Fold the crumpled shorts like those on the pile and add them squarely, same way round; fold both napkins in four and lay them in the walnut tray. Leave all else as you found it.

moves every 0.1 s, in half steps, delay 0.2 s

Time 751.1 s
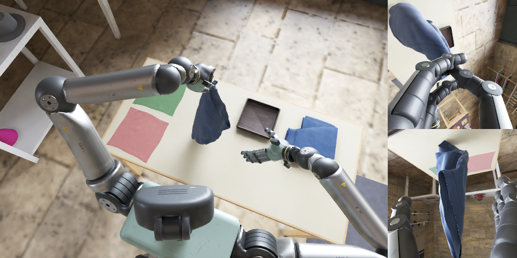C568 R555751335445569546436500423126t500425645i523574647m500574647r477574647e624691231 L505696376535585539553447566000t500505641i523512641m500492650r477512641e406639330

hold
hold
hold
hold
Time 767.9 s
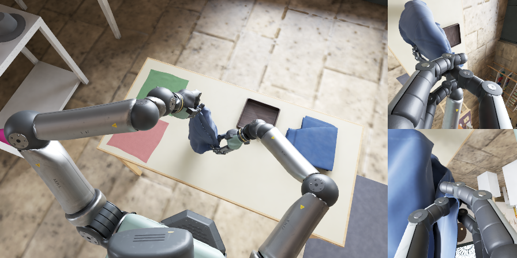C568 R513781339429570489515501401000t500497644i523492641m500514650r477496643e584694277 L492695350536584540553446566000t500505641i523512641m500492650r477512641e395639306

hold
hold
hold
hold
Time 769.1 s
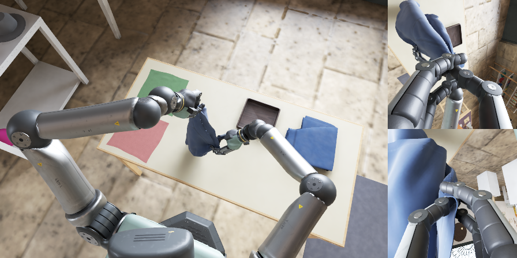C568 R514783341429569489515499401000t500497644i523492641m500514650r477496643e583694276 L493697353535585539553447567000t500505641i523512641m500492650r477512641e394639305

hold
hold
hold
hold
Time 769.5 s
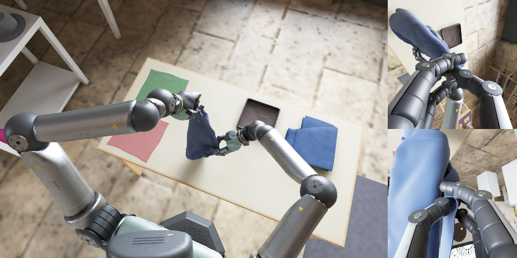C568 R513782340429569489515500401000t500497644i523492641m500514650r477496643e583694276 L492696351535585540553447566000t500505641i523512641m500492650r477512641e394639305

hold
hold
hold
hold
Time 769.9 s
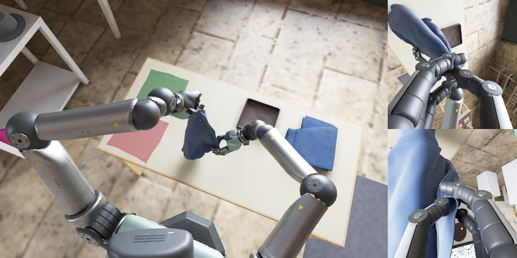C568 R514783340429569489515500401000t500497644i523492641m500514650r477496643e583694276 L493696352535585539553447567000t500505641i523512641m500492650r477512641e394639305

hold
hold
hold
hold
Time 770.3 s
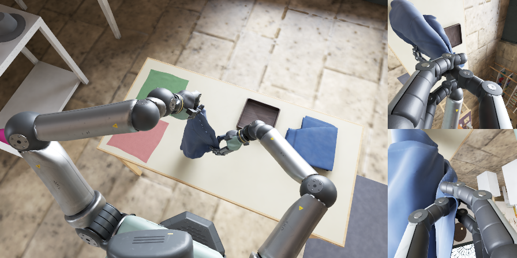C568 R513782340429569489515500401000t500497644i523492641m500514650r477496643e583694276 L493696352535585539553447567000t500505641i523512641m500492650r477512641e394639305

hold
hold
hold
hold
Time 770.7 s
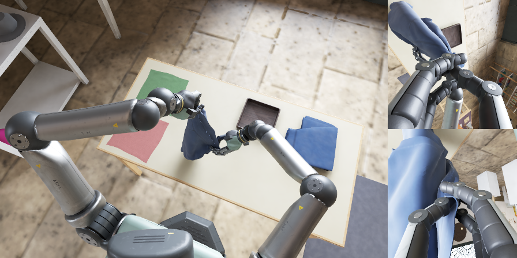C568 R513782340429569489515500401000t500497644i523492641m500514650r477496643e583694276 L493696352535585539553447567000t500505641i523512641m500492650r477512641e394639305

hold
hold
hold
hold
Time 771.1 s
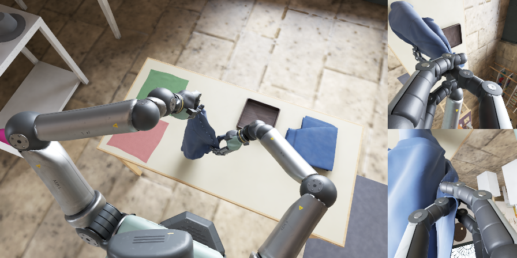C568 R514782340429569489515500401000t500497644i523492641m500514650r477496643e583694276 L493696352535585539553447567000t500505641i523512641m500492650r477512641e394639305

hold
hold
hold
hold
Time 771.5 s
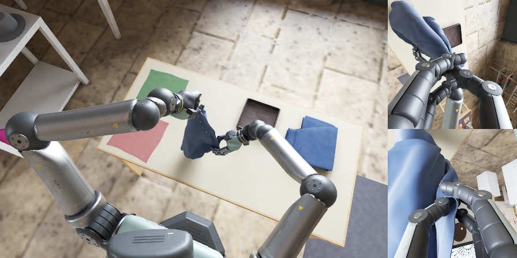C568 R513782340429569489515500401000t500497644i523492641m500514650r477496643e583694276 L493696352535585539553447567000t500505641i523512641m500492650r477512641e394639305

hold
R509496499502502499500 L500498500498494497500
R517492501502504496500 L500502507496486493500
R527486502505506492500 L501504513491476489500
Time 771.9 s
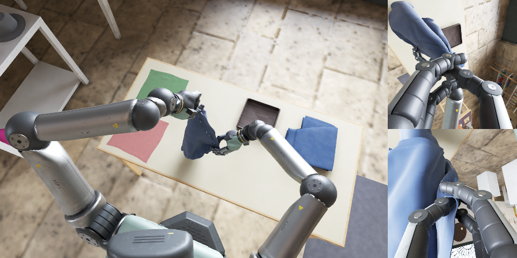C568 R513782340429569489515500401000t500497644i523492641m500514650r477496643e583694276 L493696352535585539553447567000t500505641i523512641m500492650r477512641e394639305

R535482504506508491500 L501506516490470487500
R538480505506508491500 L500508519489470486500
R538482505506508491500 L502508518489470486500
R535480504506508491500 L500508519489468486500
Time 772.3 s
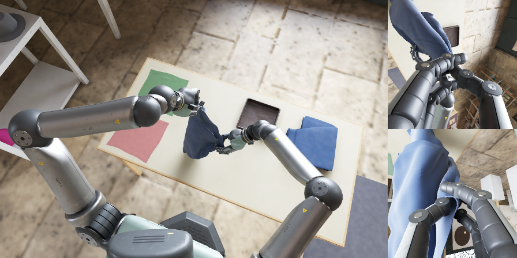C568 R519780342432573494511502401000t500499644i523492641m500515650r477494642e586690273 L493698355535585540537448577000t500505641i523512641m500492650r477512641e395641307

R535480507506510491500 L500508519489468486500
R533480508504510491500 L500508519489468486500
R533480508505508490500t500519488 L501508521488468484500e510508513
R532478506506508491500 L501508521490468483500
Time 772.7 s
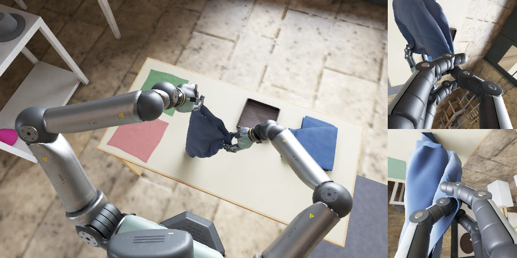C568 R528776344436577502505507400000t500500643i523492641m500516650r477492641e589686269 L493700360534585541512453587000t500505641i523512641m500492650r477512641e396643311

R532478506506508491500e510496487 L500508519491470485500
R532478506506508491500 L499508517489470486500
R531478509506510491500 L500508519489468486500
R531478509505510490500 L500508519489468486500
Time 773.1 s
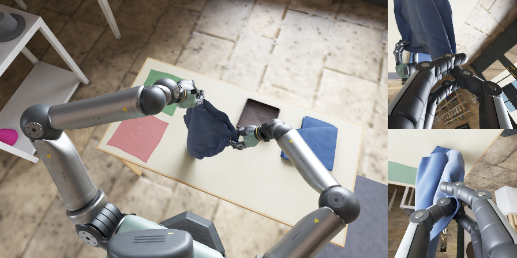C568 R535772346442581509499511401000t500501643i523492641m500516650r477491641e591683265 L494703366534584542485461591000t500505641i523512641m500492650r477512641e397645313

R530478507505508490500 L500508519490470483500
R527478509506508491500 L500508519490470483500
R527478509506508491500 L498508520489468486500
R527476509506508491500 L500508519489470486500
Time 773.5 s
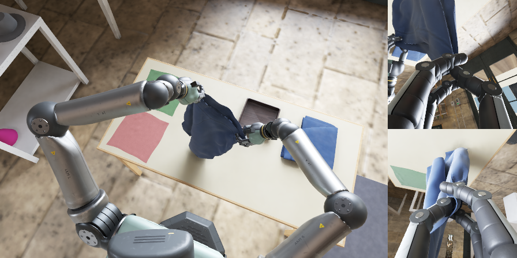C568 R543768349449584517493515401000t500501643i523492641m500517650r477491641e592679262 L494705370534584543459472587000t500505641i523512641m500492650r477512641e398648316

R527476509506510491500 L503508520490470483500
R527474509506510491500 L501508521490468483500e510510513
R525474510506508491500e499494498 L498508520491470485500e511508510
R525474510505508490500e502500499 L498508520491470485500e512512512
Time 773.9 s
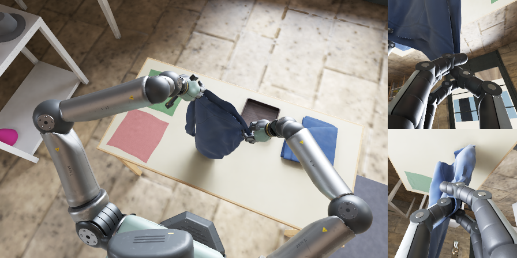C568 R549763352456587524487521403000t500502643i523492641m500517650r477491641e593676259 L494708376534584543437486576000t500505641i523512641m500492650r477512641e400651320

R525474510505508490500 L500508519490468483500e511514514
R523472511506510491500m500473489 L500508519490468483500
R523474511506510491500 L500508519490470483500
R521474511506508491500 L500508519491470485500
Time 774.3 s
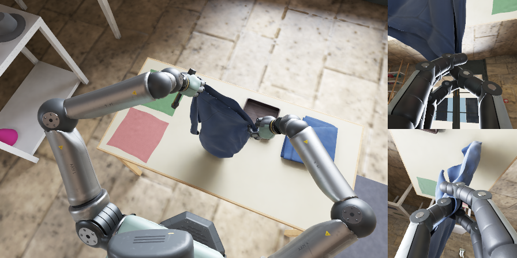C568 R555758355464588530483526405000t500502643i523492641m500517650r477491641e594674257 L495710381533583544420500560000t500505641i523512641m500492650r477512641e401653322

R521472511506508491500 L500508519491468485500
R522470512506508491500 L500508519490470483500
R522472512505510490500 L500508519490470483500
R519470512505510490500 L498508520490468483500
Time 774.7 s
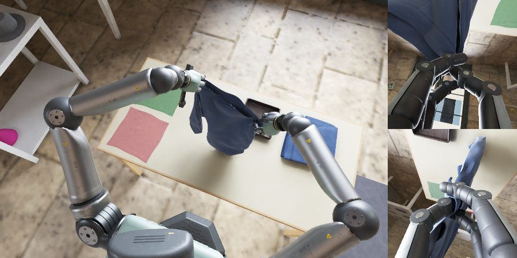C568 R561753358472589537478532408000t500502642i523492641m500517651r477491641e593671256 L495712386532583545409515538000t500505641i523512641m500492650r477512641e403656324

R517470513506508491500 L498508520490470483500
R520470513506508491500 L500508519490470483500
R520468513506510491500 L500508519491470485500e518510510
R519466512506510491500 L500508519491468485500e517510508
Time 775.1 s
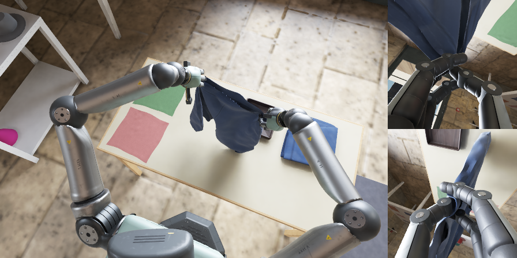C568 R566747362481589542475537411000t500502642i523492641m500517651r477491641e592668256 L495715391532583546405529514000t500505641i523512641m500492650r477512641e404659327

R516468511506508491500 L500508519490470483500e516514511
R517468513506508491500 L498508520490468483500e515516512
R517466516506510491500 L498508520490468483500e515516512
R514466515505510490500 L498510520491470482500e515516512
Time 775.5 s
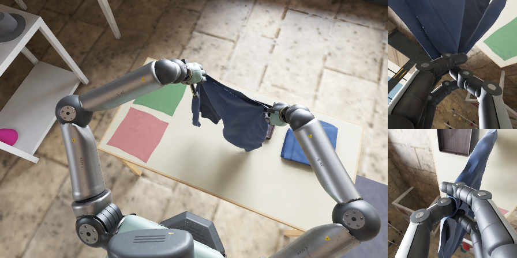C568 R570740365490587547472543414000t500502642i523492641m500517651r477492641e589665256 L496717396531583547409540489000t500505641i523512641m500492650r477512641e407662329

R514466515505510490500 L498508520491470482500
R514464515506510491500 L496508521490470483500
R514464515506508491500 L498508520490470483500
R514462515506508491500 L498510520491468485500
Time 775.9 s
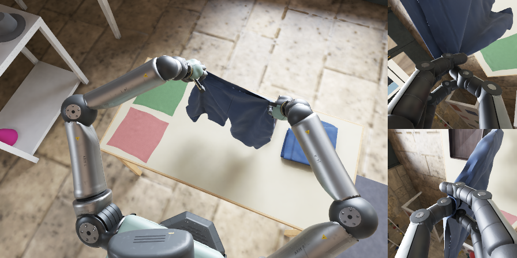C568 R574733370499586551469549418000t500502642i523492641m500517651r477493642e586661257 L496720401531582547421550465000t500505641i523512641m500491650r477512641e409665331

R514464515506510491500 L496508521492468484500
R511470510505508492500 L494506518494474487500
R509476506504506495500 L493504511495482491500
R506486501503504498500 L493502504497490495500
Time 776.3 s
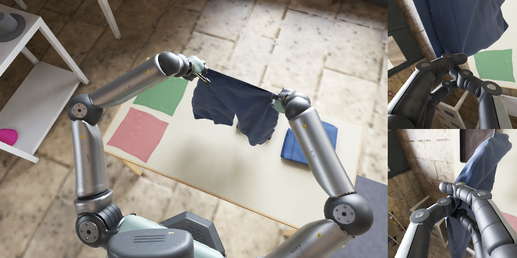C568 R576726374508583555468554422000t500502643i523492641m500517651r477496643e582658259 L497722406531582548438556445000t500505641i523512641m500491650r477512641e411668333

hold
hold
hold
hold
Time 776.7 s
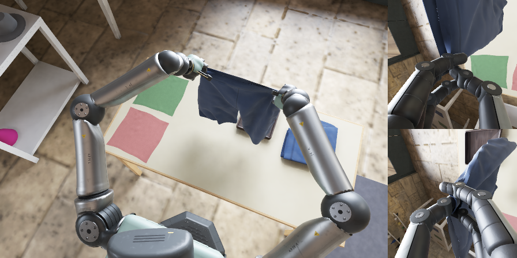C568 R577723376511582556467556424000t500502643i523492641m500517651r477497644e581657260 L497723408531582548446557438000t500505641i523512641m500491650r477512641e412670334

hold
hold
hold
hold
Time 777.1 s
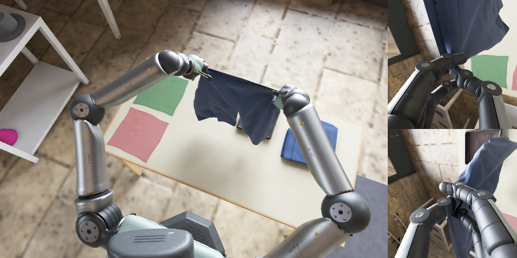C568 R577723376511582556467556424000t500502643i523492641m500517651r477497644e581657260 L497723408531582548446557438000t500505641i523512641m500491650r477512641e412670334

hold
hold
hold
hold
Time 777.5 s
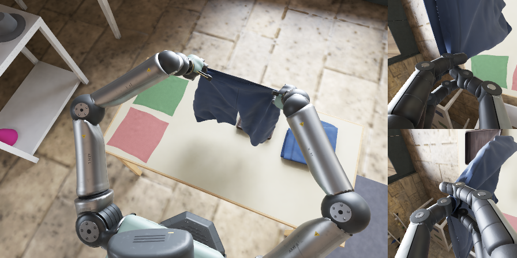C568 R577723376511582556467556424000t500502642i523492641m500517651r477497644e581657260 L497723408531582548446557438000t500505641i523512641m500491650r477512641e412670334

hold
hold
hold
hold
